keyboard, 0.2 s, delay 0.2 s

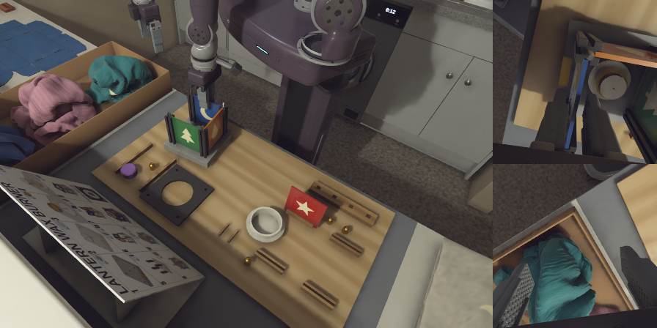R -271 514 909, 0 100 0, 56 0 -83, 94. L -84 584 708, 0 100 0, -46 0 -89, 20. Base. Camera 720, 4 78 63, 100 -6 0

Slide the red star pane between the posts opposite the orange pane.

L> d5 r18 s6
